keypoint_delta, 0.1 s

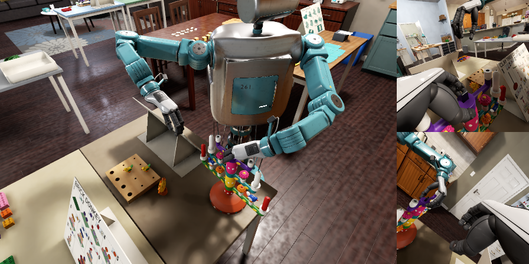R -98 485 556, 16 96 -21, 62 -26 -74, 38, tips 15 20 125, 21 73 125, 4 73 125. L 107 604 535, -27 84 47, 93 10 35, 34, tips 16 -22 124, 21 -71 125, 4 -71 125. Base. Camera 1628, -2 67 74, 100 3 0

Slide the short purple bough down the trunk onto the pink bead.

R466522509493501503499500496t500498500i500502500m500502500 L500500500488499496511501504t500501500i500500500m500500500 B500500500
